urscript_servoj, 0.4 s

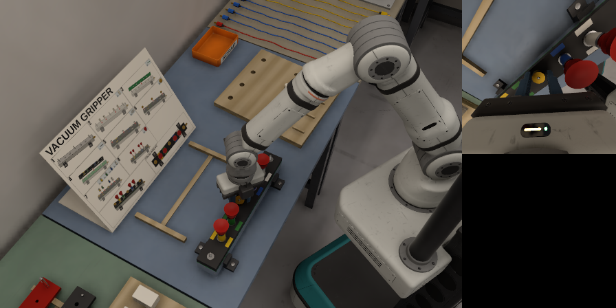R joints -61 31 115 0 35 70, 292 418 79, 0 0 -100, -16 -99 0, 32. Torso joints 489. Base. Camera -238 788 1177, 49 -32 -81, -54 -84 0
servoj([-1.0642, 0.5333, 2.0000, 0.0006, 0.6091, 1.2213])
rq_move(180)
set_torso([0.489])
set_base([0.000, 0.000, 0.0000])

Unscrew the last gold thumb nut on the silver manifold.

servoj([-1.0636, 0.5321, 1.9998, 0.0026, 0.6103, 2.1388])
set_base([0.000, 0.000, 0.0002])
